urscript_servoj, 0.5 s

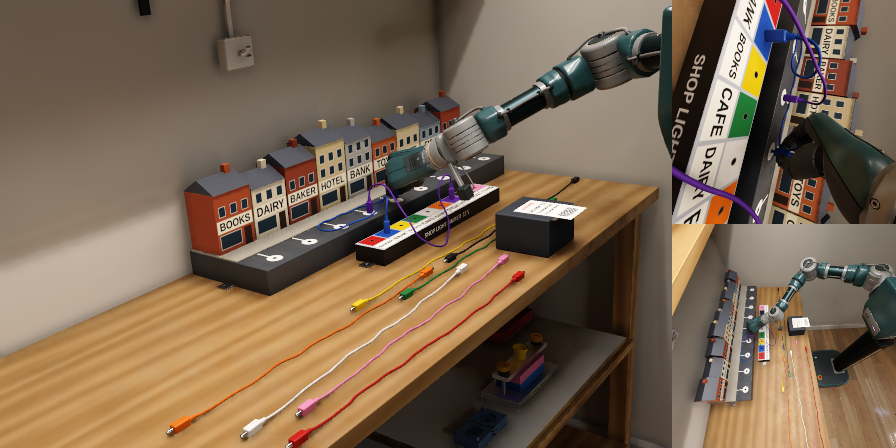R joints 79 34 -106 82 13 -42 26, 727 -141 72, 61 -51 -61, 63 77 -1, 0, tips 14 44 123, 15 64 127, 7 45 63, -11 43 56, -22 42 51. Torso joints 694. Base. Camera -220 1153 550, 62 -71 -32, -77 -64 -8
servoj([1.3758, 0.5976, -1.8465, 1.4319, 0.2193, -0.7333, 0.4614])
rq_move(255)
set_thumb([0.014, 0.044, 0.123])
set_index([0.015, 0.064, 0.127])
set_middle([0.007, 0.045, 0.063])
set_ring([-0.011, 0.043, 0.056])
set_little([-0.022, 0.042, 0.051])
set_torso([0.694])
set_base([0.000, 0.000, 0.0000])

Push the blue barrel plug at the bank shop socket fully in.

servoj([1.3604, 0.6078, -1.8500, 1.4305, 0.2089, -0.7304, 0.4639])
set_thumb([0.020, 0.075, 0.106])
set_index([0.024, 0.019, 0.104])
set_ring([-0.010, 0.043, 0.056])
set_little([-0.022, 0.041, 0.051])
set_base([0.000, 0.000, -0.0001])
